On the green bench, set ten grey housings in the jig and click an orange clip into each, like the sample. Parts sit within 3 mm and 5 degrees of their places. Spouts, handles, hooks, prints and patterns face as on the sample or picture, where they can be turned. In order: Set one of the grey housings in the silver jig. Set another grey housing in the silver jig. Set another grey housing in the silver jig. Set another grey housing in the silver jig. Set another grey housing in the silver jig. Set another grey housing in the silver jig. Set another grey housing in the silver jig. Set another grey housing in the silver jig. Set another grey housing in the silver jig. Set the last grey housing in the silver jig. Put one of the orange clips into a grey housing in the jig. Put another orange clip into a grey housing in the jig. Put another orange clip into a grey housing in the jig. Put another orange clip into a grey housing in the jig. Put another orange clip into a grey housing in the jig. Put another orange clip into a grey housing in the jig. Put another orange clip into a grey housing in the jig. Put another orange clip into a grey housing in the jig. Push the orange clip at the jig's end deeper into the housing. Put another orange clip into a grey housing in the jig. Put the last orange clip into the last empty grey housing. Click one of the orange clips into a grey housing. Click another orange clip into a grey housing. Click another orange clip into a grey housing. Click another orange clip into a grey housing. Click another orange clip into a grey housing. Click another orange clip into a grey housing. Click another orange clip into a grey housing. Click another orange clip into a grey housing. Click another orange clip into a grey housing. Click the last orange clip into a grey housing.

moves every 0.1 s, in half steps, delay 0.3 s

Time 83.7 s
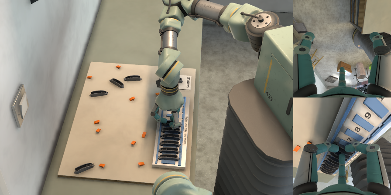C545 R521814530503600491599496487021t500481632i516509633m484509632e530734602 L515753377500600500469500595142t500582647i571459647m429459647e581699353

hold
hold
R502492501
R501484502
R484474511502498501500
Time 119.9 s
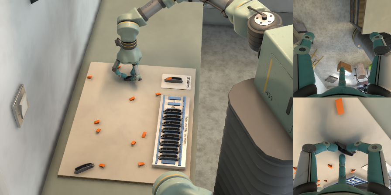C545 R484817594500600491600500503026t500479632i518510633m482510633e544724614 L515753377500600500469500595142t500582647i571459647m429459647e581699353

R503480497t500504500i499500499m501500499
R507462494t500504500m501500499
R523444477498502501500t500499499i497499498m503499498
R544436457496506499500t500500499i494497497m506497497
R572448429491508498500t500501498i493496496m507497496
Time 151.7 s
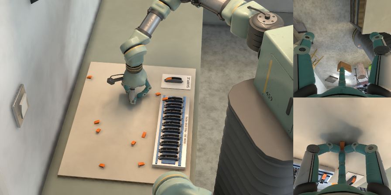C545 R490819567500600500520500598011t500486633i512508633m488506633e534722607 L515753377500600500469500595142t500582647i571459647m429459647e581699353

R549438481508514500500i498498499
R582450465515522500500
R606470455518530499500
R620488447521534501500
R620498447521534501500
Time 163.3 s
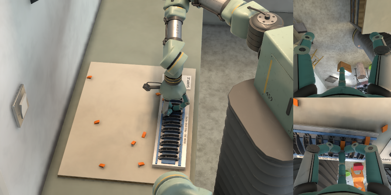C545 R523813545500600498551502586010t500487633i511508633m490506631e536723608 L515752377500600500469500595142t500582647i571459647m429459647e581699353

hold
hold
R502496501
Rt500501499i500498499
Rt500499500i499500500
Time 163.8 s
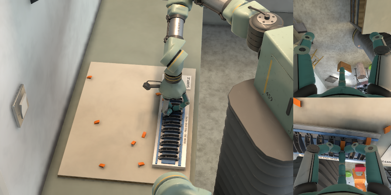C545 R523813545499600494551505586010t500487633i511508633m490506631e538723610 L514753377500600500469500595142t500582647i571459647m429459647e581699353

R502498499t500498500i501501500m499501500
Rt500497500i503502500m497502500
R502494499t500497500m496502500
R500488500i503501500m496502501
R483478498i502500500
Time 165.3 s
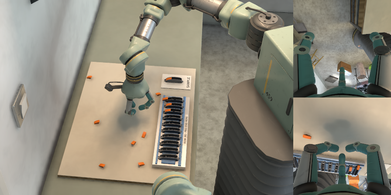C545 R487808541500600498543502590019t500482633i515509633m485508632e522720596 L514753377500600500469500595142t500582647i571459647m429459647e581699353

R447528494
R477520500
hold
hold
hold
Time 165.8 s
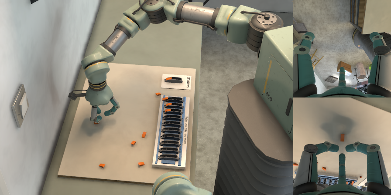C545 R460812537501600500536500593019t500482633i515509633m485508632e510723578 L514753377500600500469500595142t500582647i571459647m429459647e581699353

hold
R502508499
R504518499501502502500
R504524499
R504522499
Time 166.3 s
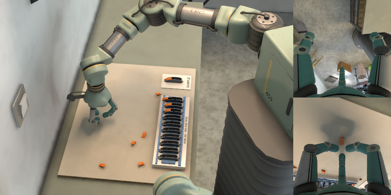C545 R459814537500600500536500593019t500482633i515509633m485508632e509724577 L515752377500600500469500595142t500582647i571459647m429459647e581699353

R502516499
R502510499
hold
R502498499
hold
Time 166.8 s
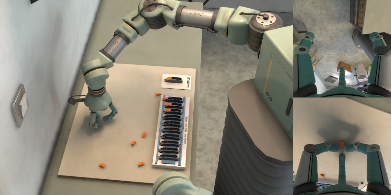C545 R459819537500600500537500593019t500482633i515509633m485508632e509727576 L515753377500600500469500595142t500582647i571459647m429459647e581699353

hold
hold
hold
R504496501
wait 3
Rt500504500i496497500m503498501
Rt500505500m504498501
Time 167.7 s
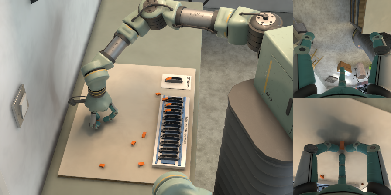C545 R459819537500600500537500593019t500482633i515509633m485508632e509728576 L515753377500600500469500595142t500582647i571459647m429459647e581699353

R502498499t500505500i496497500m504498500
R502496499t500500499i499499499m501500499
R504482501t500501499i498499498m502499498
R511464501500502500500
R535446501502504499500i498498499e508458521
R568438500506506498500e516454535
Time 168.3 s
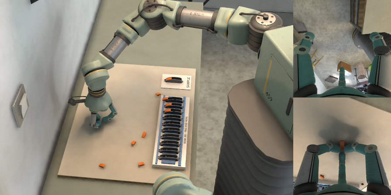C545 R459819537500600500537500593012t500486633i512507633m489507632e509727576 L515753377500600500469500595142t500582647i571459647m429459647e581699353

R612450501510508499500e523454546
R648470501514510498500e531472552
R670488501516512498500
R677494502516514498500
R679498501516514500500
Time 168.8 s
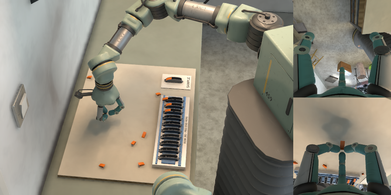C545 R468810537500600503540498592010t500486633i511507633m490506631e512720583 L515753377500600500469500595142t500582647i571459647m429459647e581699353

R674500500516514500500
R653504500514510498500
R622508500512508499500
R577510502508506498500
R542508501
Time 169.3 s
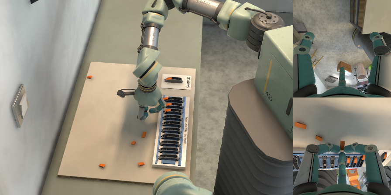C545 R505808538500599515548487587010t500486633i511507633m490506631e518719591 L515753377500600500469500595142t500582647i571459647m429459647e581699353

R515504500
hold
hold
hold
hold
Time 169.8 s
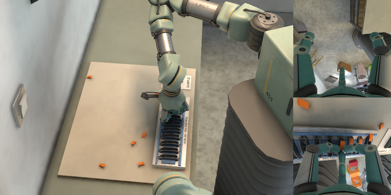C545 R522810538502598520552482584010t500486633i511507633m490506631e517722589 L515753377500600500469500595142t500582647i571459647m429459647e581699353

hold
R502500499498498501500
R502500499498496501500
R504502499
R504504499498498501500
R502504499496500501500
R502504499492500500500
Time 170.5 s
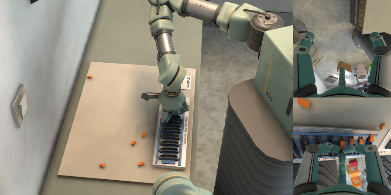C545 R522811538502598519551482584010t500486633i511507633m490506631e517722589 L515753377500600500469500595142t500582647i571459647m429459647e581699353

R501504502484500502500
R504504505474500503500
R504504507470500504500
R504502507472500503500
R501500504482500501500
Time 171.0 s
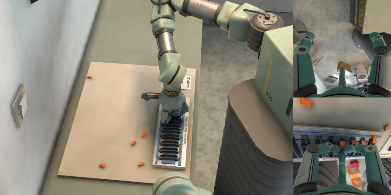C545 R522812537501599513550488586010t500486633i511507633m490506631e519723592 L515753377500600500469500595142t500582647i571459647m429459647e581699353

hold
hold
hold
hold
Ri499498499
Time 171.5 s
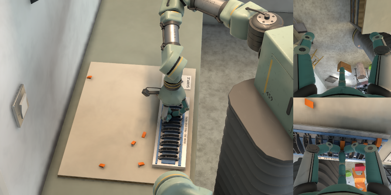C545 R522813538500600498551502586010t500486633i511507633m490506631e529724602 L515752377500600500469500595142t500582647i571459647m429459647e581699353

Rt500501500i500499500
Rt500499500i501500500m499500500
R504496499t500497500i502501500m498501500
R502490499500498500500t500496500i503502500m497502500
R499482498501494502500t500497500i503502500m496502501e495488495
R490474494501482502500m497502501e489480491
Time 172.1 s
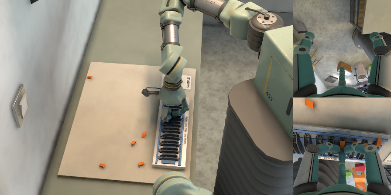C545 R522813538500600498551502586010t500486633i512507633m490506631e529724602 L515753377500600500469500595142t500582647i571459647m429459647e581699353

R480472487501464502500
R463478477500440500500i501500500
R450486468502420499500m499501501
R441492464502408501500
R438496463502402501500
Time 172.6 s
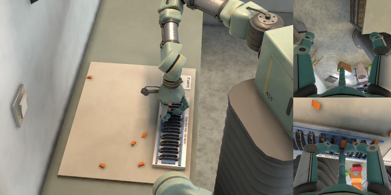C545 R521810537499600498542502591018t500482633i515509633m486508632e528721602 L515753377500600500469500595142t500582647i571459647m429459647e581699353

R438498463501402502500e457488448
R441502464501404502500
R448512469500416500500
R460524476502432499500
R475528486500456500500
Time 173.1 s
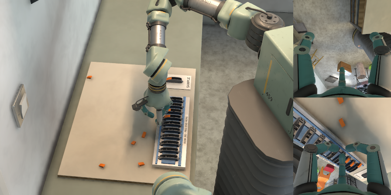C545 R508808530500600500478500598019t500482633i515509633m485509633e519717592 L514753377500600500469500595142t500582647i571459647m429459647e581699353

R488524493
R498514499499492502500
hold
hold
R502498501500500500500
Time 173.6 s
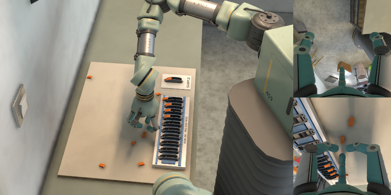C545 R499813525501600500437500577020t500482633i515509633m485509633e513717584 L515753377500600500469500595142t500582647i571459647m429459647e581699353

hold
hold
R502508499
R504518499
R503524497
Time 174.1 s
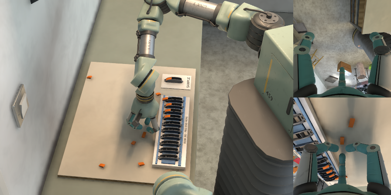C545 R499814525500600500436500577020t500482633i515509633m485509633e513718584 L515753377500600500469500595142t500582647i571459647m429459647e581699353

R502522499
R502516499
R500510500
R502504499
hold
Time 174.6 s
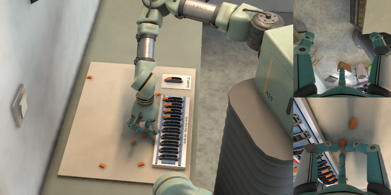C545 R499818525500600500436500577020t500482633i515509633m485509633e512720583 L515753377500600500469500595142t500582647i571459647m429459647e581699353

hold
hold
Rt500505500i495497500m504497500
R502498501
Rt500505500m505497500
R502496501t500500499i499499499m501499499
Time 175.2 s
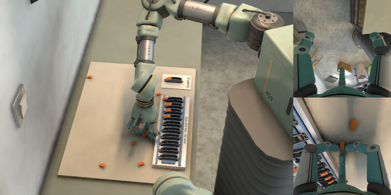C545 R499819524500600500436500577019t500482633i515509633m485509633e512721582 L515753377500600500469500595142t500582647i571459647m429459647e581699353

R502482501502502499500t500501499i498498498m501499499
R504466501502504499500t500502499i497498498m502499499
R513446503504518501500
R524438506506536500500i498498499
R540450510511562501500
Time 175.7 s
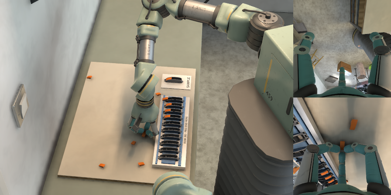C545 R499818525500600500436500577011t500486633i511507633m489506632e512721582 L515753377500600500469500595142t500582647i571459647m429459647e581699353

R551470513513582503500
R560488515516594504500
R562494514519598507500
R562498514519598509500e490518486
R562500514518596512500
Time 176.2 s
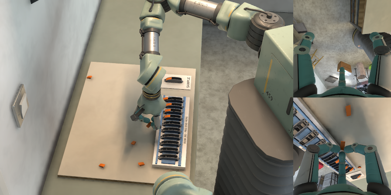C545 R506809526500600507470494595009t500486633i511508633m491505632e513717585 L515753377500600500469500595142t500582647i571459647m429459647e581699353

R554504514516584512500
R544508511513568511500
R527508507508544508500
R516508504
R507504502502508501500
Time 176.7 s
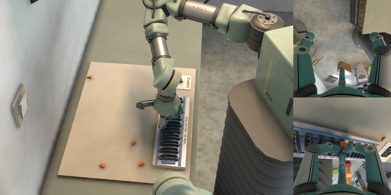C545 R519809530502598519538482591009t500486633i511508633m491505632e513722583 L515753377500600500469500595142t500582647i571459647m429459647e581699353

R502502501500502500500
hold
hold
hold
R504498499500494500500
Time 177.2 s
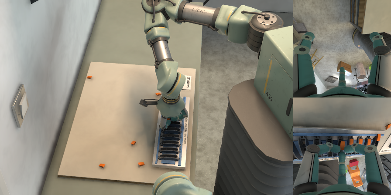C545 R521811530502598521552481583009t500486633i511508633m491505632e512725582 L515753377500600500469500595142t500582647i571459647m429459647e581699353

R504498499500490500500
R506500498500488500500
R504500499500492500500
R504502499
R502502499
R502504499498500501500
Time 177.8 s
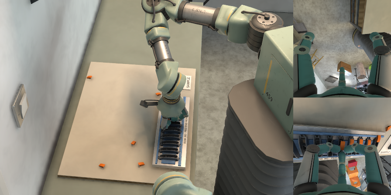C545 R521811530502598521548481586009t500486633i511508633m491505632e512725582 L515753377500600500469500595142t500582647i571459647m429459647e581699353

R502504499494500502500
R502506501482500503500
R502504506472500503500
R502502508469500502500
R502500508472500503500
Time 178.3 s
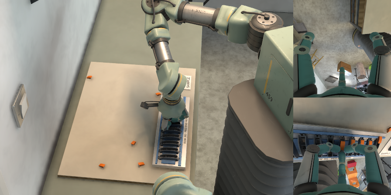C545 R521812530501598520546482587009t500486633i511508633m491505632e512725582 L515753377500600500469500595142t500582647i571459647m429459647e581699353

hold
hold
hold
R502498499
hold
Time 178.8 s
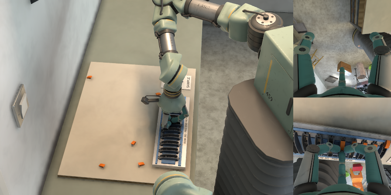C545 R521813531499600501547499588009t500486633i511508633m491505632e521727594 L515752377500600500469500595142t500582647i571459647m429459647e581699353

hold
hold
hold
R502500501
hold
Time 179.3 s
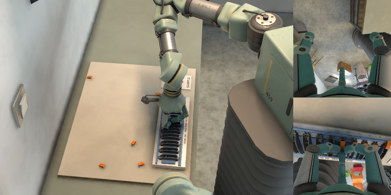C545 R521813530499600501547500588009t500486633i511508633m491505632e522727595 L515753377500600500469500595142t500582647i571459647m429459647e581699353

hold
hold
Rt500501499i499498499
R502498499498498499500t500500501i499500500
Rt500498500i501501500m499501500
Rt500497500i503502500m497502500
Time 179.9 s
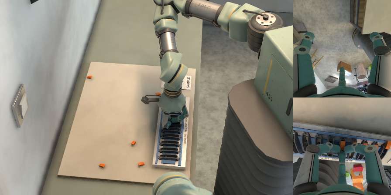C545 R521813530499600501547500588009t500486633i511508633m491505632e522727595 L515753377500600500469500595142t500582647i571459647m429459647e581699353

R502492499500502500500t500495500i504502500m496502500
R499484498500506500500t500497500m495503500
R490474492501522502500i502500500m496502501
R479470485501540502500
R463476477500566500500
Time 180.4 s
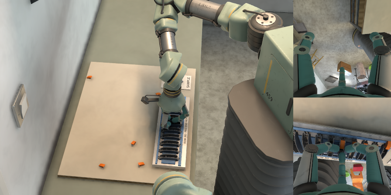C545 R521813530499600500546500589015t500483633i513510633m488507632e522727595 L515753377500600500469500595142t500582647i571459647m429459647e581699353

R450484468500588500500i501499499e476504471
R442494464500604500500e472510464
R440496460500608500500
R440498460498610501500
R440498460498610501500
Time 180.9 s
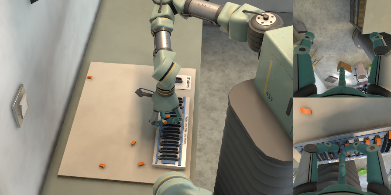C545 R514808526499600500579500562019t500482633i515509633m485508633e520726593 L515753377500600500469500595142t500582647i571459647m429459647e581699353

R440498462498610501500
R440498462500610500500
R440498462500610500500
R440502462500606500500
R448512469500594500500
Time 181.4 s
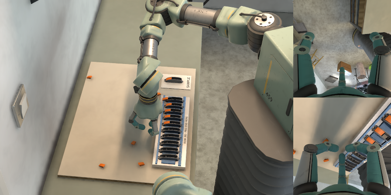C545 R501808518500600500599500483019t500482633i515509632m485508633e515731585 L515753377500600500469500595142t500582647i571459647m429459647e581699353

R460524476500574500500
R477528483501548502500
R490524492499524502500
R498514499
hold
